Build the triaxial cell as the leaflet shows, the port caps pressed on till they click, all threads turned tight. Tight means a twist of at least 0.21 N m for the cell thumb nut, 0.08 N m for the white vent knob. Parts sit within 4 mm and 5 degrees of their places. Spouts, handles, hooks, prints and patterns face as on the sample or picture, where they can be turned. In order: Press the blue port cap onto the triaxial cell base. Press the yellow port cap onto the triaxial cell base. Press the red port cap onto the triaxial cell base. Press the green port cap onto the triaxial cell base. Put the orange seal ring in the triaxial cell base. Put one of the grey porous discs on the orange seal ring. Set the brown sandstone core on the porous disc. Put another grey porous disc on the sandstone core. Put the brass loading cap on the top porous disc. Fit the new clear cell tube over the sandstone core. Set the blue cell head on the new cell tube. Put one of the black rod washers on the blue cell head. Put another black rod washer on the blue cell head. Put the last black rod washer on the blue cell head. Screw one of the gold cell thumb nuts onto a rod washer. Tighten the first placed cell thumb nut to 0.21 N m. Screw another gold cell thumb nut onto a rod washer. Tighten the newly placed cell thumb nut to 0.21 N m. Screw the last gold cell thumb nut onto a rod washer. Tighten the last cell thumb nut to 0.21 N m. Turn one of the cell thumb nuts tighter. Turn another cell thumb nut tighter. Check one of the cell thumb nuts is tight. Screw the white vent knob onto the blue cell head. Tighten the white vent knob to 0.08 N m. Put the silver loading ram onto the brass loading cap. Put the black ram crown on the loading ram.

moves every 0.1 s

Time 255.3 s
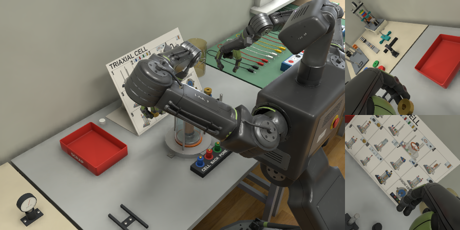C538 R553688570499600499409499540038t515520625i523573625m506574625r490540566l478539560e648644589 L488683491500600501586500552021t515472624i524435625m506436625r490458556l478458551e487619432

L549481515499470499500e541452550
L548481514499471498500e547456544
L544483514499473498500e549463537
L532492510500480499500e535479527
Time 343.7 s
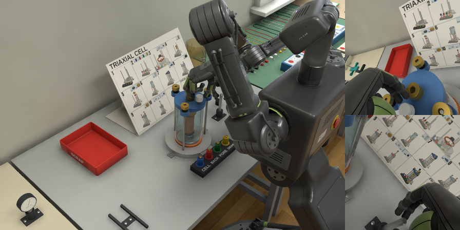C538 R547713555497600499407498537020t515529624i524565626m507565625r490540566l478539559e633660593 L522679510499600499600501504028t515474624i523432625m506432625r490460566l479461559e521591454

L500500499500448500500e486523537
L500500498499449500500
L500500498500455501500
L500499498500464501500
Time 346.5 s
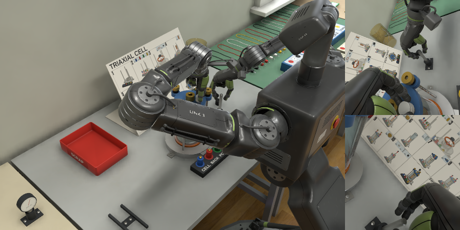C538 R546713555497600499407498537020t515529624i524565626m507565625r490540566l478539559e633660593 L523680509498600495481494402016t517469624i524440625m505437625r490459557l479459552e481631422

L499499498499548497500
L499499499498550497500t497481493r500498499
L499499499498551497500
L499499499498552497500
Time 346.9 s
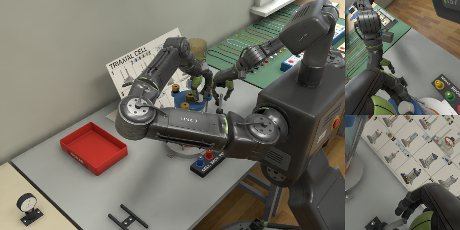C538 R547713555498600499407498537020t515529624i524565626m507565625r490540566l478539559e633661593 L522680508496600496420495441016t517469624i524440625m505437625r490457556l478459551e477643430

L499499499498552497500
L500499500498552497500e504507547
L500499500498552498500
L500499500499553498500
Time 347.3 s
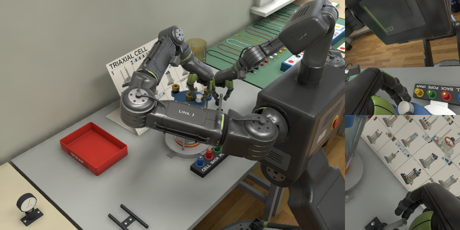C538 R546713555498600499407498537020t515529624i524565626m507565625r490540566l478539559e633660593 L522680508496600498401497514015t516468624i524440625m505436625r490457556l478459551e478647449

L500499500499553498500e513501544
L501499500498553498500t497482493m501511495e517482538
L501499500498549499500e519468529
L501499500498541499500e518469521
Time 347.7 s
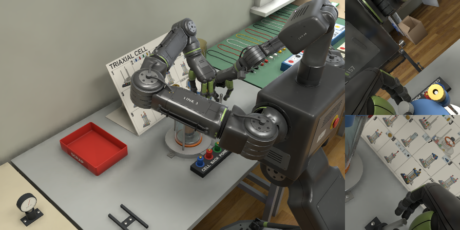C538 R546713555498600499407498537020t515529624i524565626m507565625r490540566l478539559e633660593 L522680509498600500439499579016t515468624i524440625m507436625r490457556l478459551e484641464

L502498499498530499500e515476515
L502498499499515500500
hold
hold
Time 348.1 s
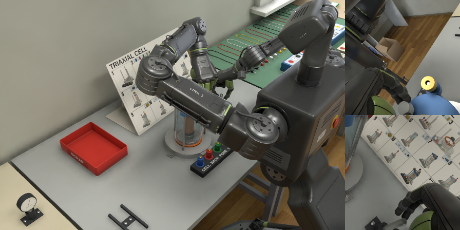C538 R546713555498600499407498537020t515529624i524565626m507565625r490540566l478539559e633660593 L522680509499600500463499593016t514469624i524440625m507436625r490457556l478459551e488635467

L502498498499499500500t500489497i499503499m499507498e502496501
L502498498499497500500t500498500i500501500m500501500e503491499
L502498499500493500500t500501500i500498500m500498500e503488497
L502498499500487500500t500503500i500496500m500496500
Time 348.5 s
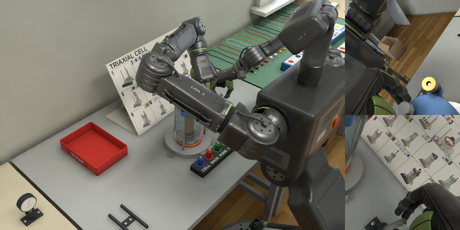C538 R546713555498600499407498537020t515529624i524565626m507565625r490540566l478539559e633660593 L522680509499600500459499591019t514471624i524439625m507435626r490457556l478459551e488632466

L502499499500478499500t500503500i500496500m500496500
L501499499501470499500m500498500e492499482
L500499499501460500500
L500498498501452500500i500498500r500502502l500501501
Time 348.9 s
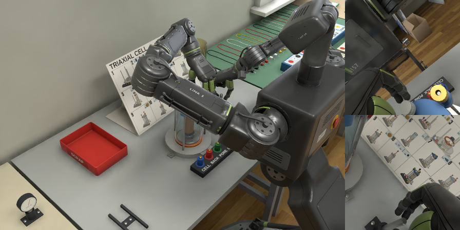C538 R547713555498600499407498537020t515529624i524565626m507565625r490540566l478539559e633660593 L522680509499600500423499564025t514473624i524435625m507432625r490457556l478459551e485632458

L500499498501449500500i500498500
L500498498501448500500t501500500r500502503l500501501e491496455
L501498498501448500500t501501500i500498500r500501505l501501505
L501499499501448501500m499501500l501501504e500490453
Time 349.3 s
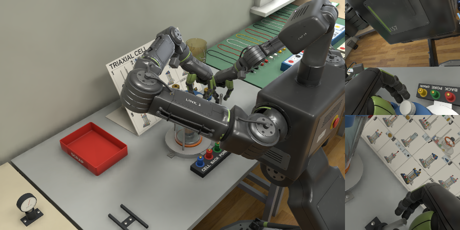C538 R546713555498600499407498537020t515529624i524565626m507565625r490540566l478539559e633660593 L522679509499600501400499491026t514474624i524433625m507432625r490460559l478460553e481631439

L501500499500449501500
L501499499501449501500r500500502l500500502e511481459
L501498500501450501500r500500502
L501498500501452501500r500500502l500500502e523466474
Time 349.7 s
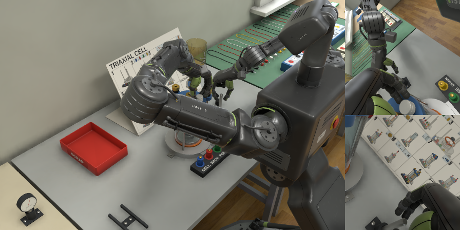C538 R546713555498600499407498537020t515529624i524565626m507565625r490540566l478539559e633661593 L522679509498600500435499424027t514474624i524432625m506433625r490460563l479461557e486622422

L501499500501455500500r500500502l500500502
L501499500501458500500r500500502e539450493
L502499500500460501500
L502499500500463501500l500500501
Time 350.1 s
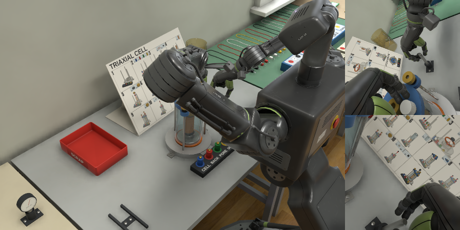C538 R546713555498600499407498537020t515529624i524565626m507565625r490540566l478539559e633660593 L522679509498600500492500400027t514474624i524432625m506433625r490460565l478461559e503601418

L501499499500466501500e568451519
L500499499500467500500e556466519
L500498500501465501500e534483518
L500499500501463501500e517491519
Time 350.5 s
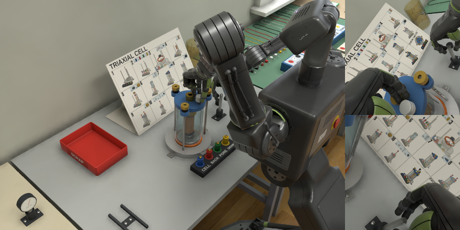C538 R547713555498600499407498537020t515529624i524565626m507565625r490540566l478539559e633661593 L523679509498600499542500409027t514474624i524432625m506433625r490460566l478461559e525586427

L499498500501461501500e508495524
L500498500501455501500e501499532
L501499501502450501500e494505541
L501499501502448501500e488511546
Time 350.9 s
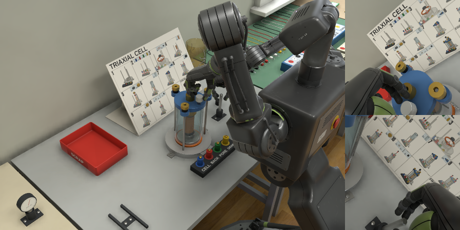C538 R547713555498600499407498537020t515529624i524565626m507565625r490540566l478539559e633660593 L523679509499600499589501455027t514474624i524432625m506433625r490460566l478461559e526586440

L500499500501448500500e482517547
L500499499500449500500e477524546
L500500499500448500500e484522542
L499500498500448501500
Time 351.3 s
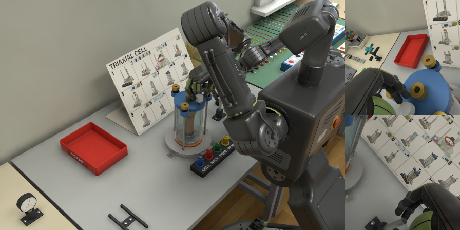C538 R546713555498600499407498537020t515529624i524565626m507565625r490540566l478539559e633660593 L523679510500600499595500531027t514474624i524432625m506433625r490460566l478461559e518594459

L500500498500451501500
L501500498500458501500
L500499498500469500500
L499499498500485500500
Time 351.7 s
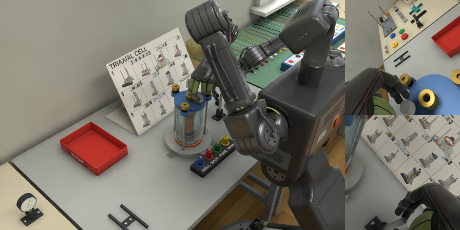C538 R547713555497600499407498537020t515529624i524565626m507565625r490540566l478539559e633660593 L523679510500600499558501581027t514474624i524432625m506433625r490460566l478461559e521597468

L499499498500496500500
hold
hold
L499499499500502500500t501495500i499505500m500505500
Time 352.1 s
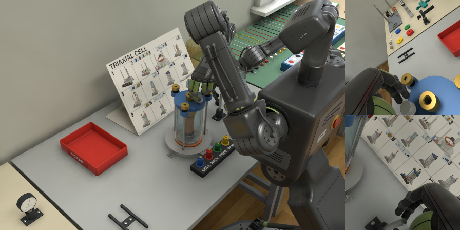C538 R547713555498600499407498537020t515529624i524565626m507565625r490540566l478539559e633660593 L523679510500600499555501583027t514474624i524432625m506433625r490460566l478461559e521597468

L498500498500503500500
L498500498500507499500t500495500i500505500m500505500
L499499499501513499500t500501500i500505500m500499500
L500499499500521499500i500505500
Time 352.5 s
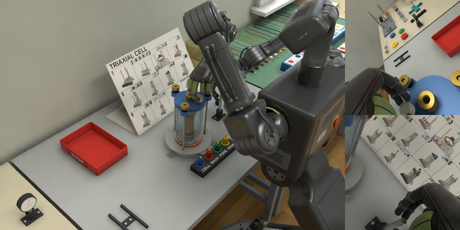C538 R547713555498600499407498537020t515529624i524565626m507565625r490540566l478539559e633660593 L522679510501600499564500577020t515471625i524438625m506436626r490460566l478461559e520597467

L501499499500530499500i500505500
L501500499500540498500t500496499i500501499m500503499
L501499499500548498500t501490498i499504498m500506498r500500499l501500499e486497475
L501499498500551498500t501485496i498506497m500508497r500500497l501500497
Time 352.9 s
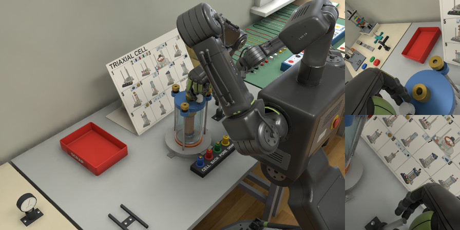C538 R547713555498600499407498537020t515529624i524565626m507565625r490540566l478539559e633660593 L522679510502600498596499528018t516471624i524440625m506436625r490460565l478461559e515596459

L501499498500551498500t501481494i498509497m500509496
L501499498499551498500t500481494m500510496r500500497e470511462
L500499498499551498500i499509497r500500497l501500498
L500499497499551498500l501500498e463525456
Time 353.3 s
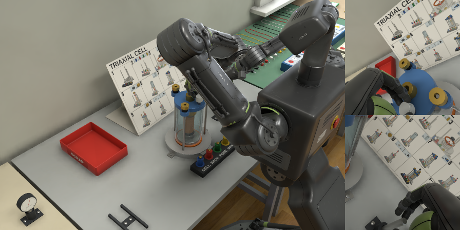C538 R547713555498600499407498537020t515529624i524565626m507565625r490540566l478539559e633661593 L523679510501600495588497452016t517470624i524441625m507437625r490460562l479461556e503601443

L500499497500551497500r500500497l500500498
L500499497500550497500r500500497l500500498e468536457
L500499497499548497500
L500499498499546498500t499481493r500499498l500499498
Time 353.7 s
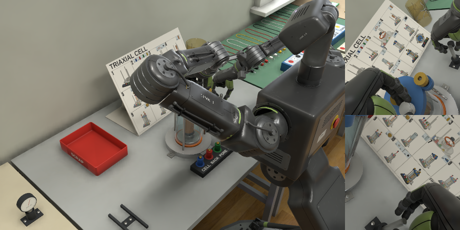C538 R546713555497600499407498537020t515529624i524565626m507565625r490540566l478539559e633660593 L523679509500600494531495405016t517469624i524441625m507437625r491460559l479460554e489615426

L499499498499545497500e477544483
L499499498499545497500e476553495
L498499499499546497500t498482494r499499499l500499499e477557507
L498499499499547497500e483548516
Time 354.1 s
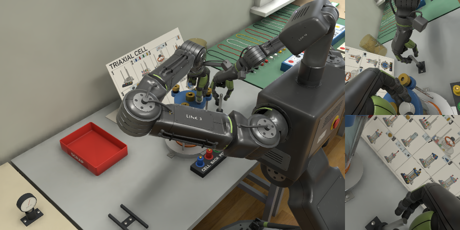C538 R547713555498600499407498537020t515529624i524565626m507565625r490540566l478539559e633661593 L523679509497600495463494407016t517469624i524441625m507437625r490459557l479459552e480636423

L498499499499549496500
L498499499499551497500i498508497r500499499l500499499
L498499499499552497500
L498499499498552497500e501510542
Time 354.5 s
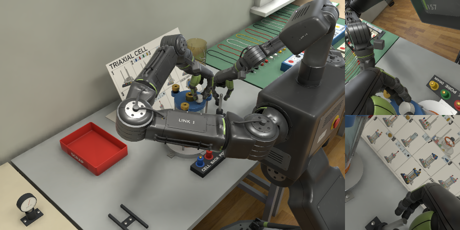C538 R547713555498600499407498537020t515529624i524565626m507565625r490540566l478539559e633660593 L522679508497600497410496458016t516469624i524440625m507436625r490458556l478458551e476648435

L499499500498552498500
L499499500498552498500e508500545
L499499500498552498500
L499499500498552498500e514497544
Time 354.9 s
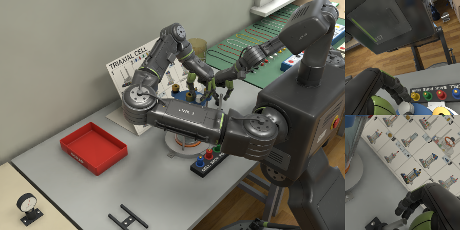C538 R546713555498600499407498537020t515529624i524565626m507565625r490540566l478539559e633660593 L522680508497600499406497534016t515468624i524440625m507436625r490458556l478458551e479649454

L500499500498552498500e517483538
L501499500498549499500e518469527
L501499500498541499500e518466520
L501498499498530499500e515471512
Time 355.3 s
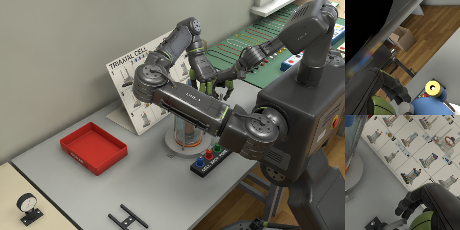C538 R546713555498600499407498537020t515529624i524565626m507565625r490540566l478539559e633660593 L522680509498600500451499587016t515469624i524441625m507436625r490458556l478458551e486639466

L501498499499515499500
hold
hold
Lt499484495i498507498r500499500
